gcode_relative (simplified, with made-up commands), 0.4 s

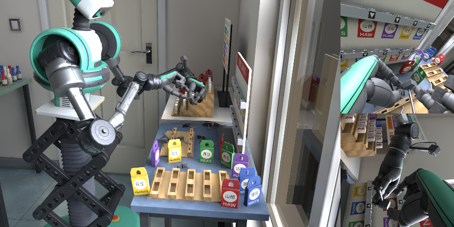R 445 86 219, 84 6 -53, 19 89 41, 17, tips 15 24 124, 15 70 126, 6 44 74, -10 40 66, -21 39 60. L 485 104 174, -19 -81 -55, -98 19 6, 0, tips 14 -36 124, 17 -52 126, 6 -45 62, -10 -43 56, -22 -42 51. Base. Camera 528 -1213 583, -11 94 -33, 99 11 0

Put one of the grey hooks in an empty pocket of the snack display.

T1 G91 G1 X5.6 Y2.0 Z-13.9 A2.0 B-4.7 C-8.8 S17.5
